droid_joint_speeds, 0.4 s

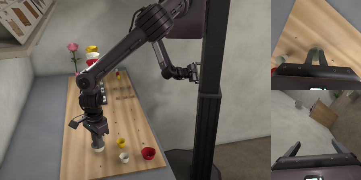R joints 37 14 -142 83 -79 14 -166, -102 -290 884, -82 -55 -18, -21 57 -79, 110. L joints 93 84 -133 85 -50 3 -35, 335 550 920, 0 0 -100, 80 -60 0, 19. Torso joints 899. Base. Camera 13 1258 1552, 20 -86 -46, -98 -21 -4

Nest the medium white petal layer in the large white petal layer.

[0.00, 0.00, 0.00, 0.00, 0.00, 0.00, 0.00, 0.00, 0.02, 0.03, 0.01, 0.03, -0.02, -0.03, -0.01, 0.80, 0.000, 0.000, 0.000, 0.000]
